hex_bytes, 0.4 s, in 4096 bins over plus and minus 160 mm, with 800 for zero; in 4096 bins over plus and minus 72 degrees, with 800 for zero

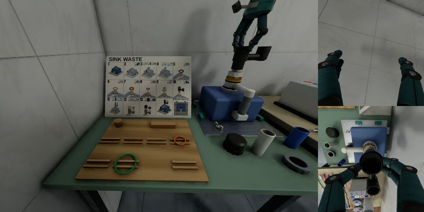R 332 -7 470, 4 100 6, -3 -6 100, 41, tips 0 -28 144, 12 31 147, -12 30 147. L -146 -617 117, -77 10 63, 20 97 10, 126, tips 0 75 145, 12 -74 147, -12 -74 147. Base. Head -27 29. Camera 285, 0 48 88, 100 0 0

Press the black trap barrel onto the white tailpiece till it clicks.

8097FC8A1800800800CBA80080E7E580080E80280080D80C800800800800800800000800800800800800800800800800800800800800800
